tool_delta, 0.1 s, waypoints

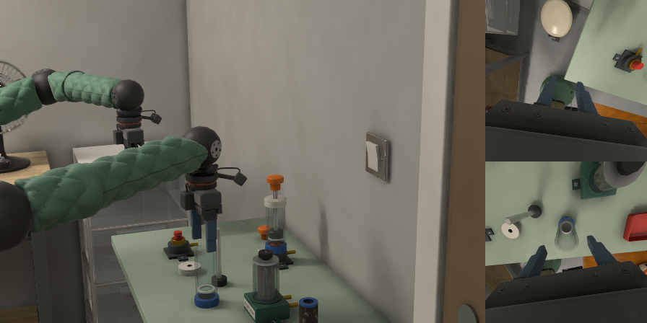R -97 574 1537, 0 100 0, 40 0 -92, 78. L -320 541 2025, 0 100 0, 40 0 -92, 38. Camera 724, -1 25 97, 100 2 0

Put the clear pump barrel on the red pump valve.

R500500532500500500500 L501500501500500500500
